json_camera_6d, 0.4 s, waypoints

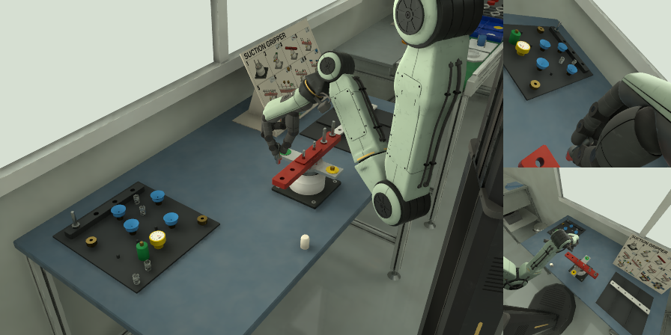R 71 -53 1339, -1 82 57, -98 -13 18, 0, tips 20 45 149, 31 64 151, 8 60 150, -13 50 74. Base. Camera 916, -1 -82 -57
{"arm": {"position": [0.071, -0.053, 1.339], "rotation": [-0.219, 0.559, -0.800, -0.976, -0.130, 0.176], "gripper": 0.000, "thumb": [0.020, 0.045, 0.149], "index": [0.031, 0.064, 0.151], "middle": [0.008, 0.060, 0.150], "ring": [-0.013, 0.050, 0.074]}, "base": [0.000, 0.000, 0.000]}

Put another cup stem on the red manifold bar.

{"arm": {"position": [0.115, -0.045, 1.353], "rotation": [-0.218, 0.559, -0.800, -0.976, -0.117, 0.184], "gripper": 0.000, "thumb": [0.020, 0.050, 0.148], "index": [0.030, 0.060, 0.149], "middle": [0.008, 0.059, 0.149], "ring": [-0.013, 0.049, 0.074]}, "base": [0.000, 0.000, 0.001]}
